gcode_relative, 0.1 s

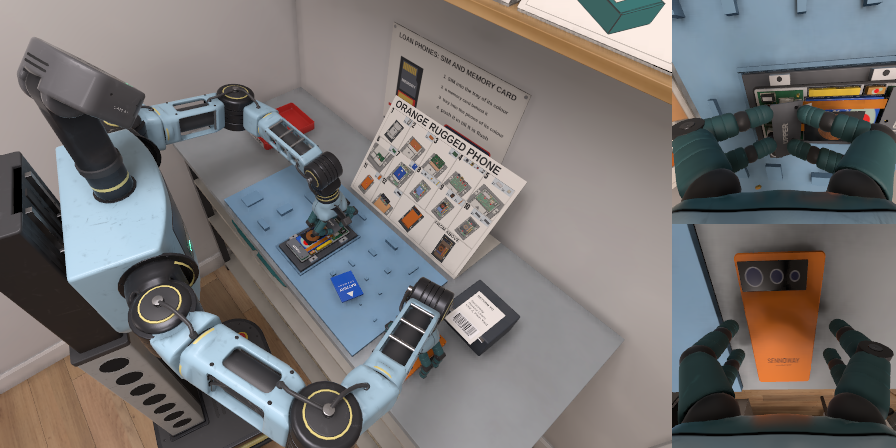R 484 -352 27, 0 0 -100, 21 -98 0, 94, tips 19 -55 131, 19 55 131, -19 55 131, -19 -55 131. L 472 21 47, 12 0 -99, -99 -11 -12, 20, tips 19 19 109, 19 -17 108, -19 -15 107, -19 11 105. Base. Camera 175 -588 900, 28 56 -78, 90 -44 1

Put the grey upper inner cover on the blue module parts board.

T1 G91 G1 X0.0 Y0.0 Z0.0 A0.0 B0.0 C0.0 S94.0
T2 G91 G1 X0.0 Y-0.1 Z-2.1 A0.0 B0.0 C0.0 S4.6
